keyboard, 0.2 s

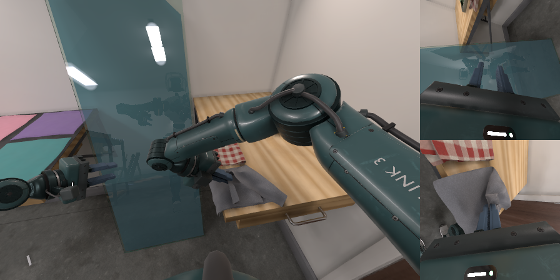R 51 391 316, 79 60 15, 58 -80 12, 2. L -308 390 344, 51 48 72, -27 88 -40, 28. Base. Head 2 38. Camera 1259, 0 61 79, 100 0 0

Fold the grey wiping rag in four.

R> a8 f11 s1 l2
